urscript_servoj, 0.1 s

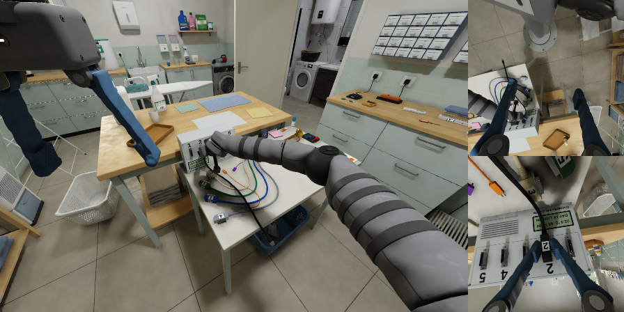R joints 84 2 -97 65 -142 48 -142, 745 152 137, 65 40 -64, -52 85 0, 18. L joints -10 137 57 119 -68 114 -149, 282 190 473, 0 0 -100, -14 99 0, 124. Camera 106 0 619, 79 0 -62, 0 -100 0
servoj([1.4641, 0.0406, -1.6959, 1.1258, -2.4757, 0.8390, -2.4777]) # right
rq_move(217) # right
servoj([-0.1664, 2.3986, 0.9911, 2.0772, -1.1861, 1.9915, -2.6018]) # left
rq_move(0) # left

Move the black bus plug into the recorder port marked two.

servoj([1.4616, 0.0516, -1.6960, 1.1470, -2.4973, 0.8375, -2.4575]) # right
rq_move(255) # right
servoj([-0.1660, 2.3994, 0.9921, 2.0775, -1.1853, 1.9912, -2.6011]) # left
